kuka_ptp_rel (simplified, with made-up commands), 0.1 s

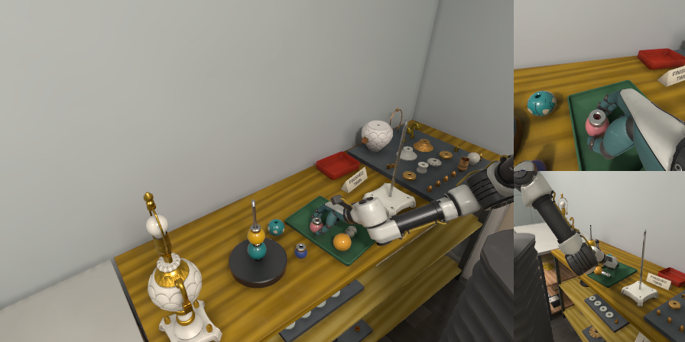R joints -19 30 85 -25 -46 135, 351 -523 27, 59 -1 -81, -3 -100 0, 37, tips 15 22 124, 24 74 125, 6 73 125, -10 40 62, -21 39 56. Torso joints 443. Base. Camera 578 289 855, -4 -82 -58, -99 9 -6

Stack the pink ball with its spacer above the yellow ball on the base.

PTP_REL {A1 -0.76, A2 1.13, A3 2.52, A4 1.49, A5 -1.87, A6 -0.52}
GRIP(22.1)
SET_thumb({thumb_x -0.5, thumb_y -3.5, thumb_z 1.5})
SET_index({index_x 0.2, index_y 1.7, index_z 1.0})
SET_middle({middle_x 0.0, middle_y 1.7, middle_z 1.1})
SET_ring({ring_x 0.0, ring_y 0.1, ring_z -0.9})
SET_little({little_x -0.3, little_y 0.0, little_z -0.9})
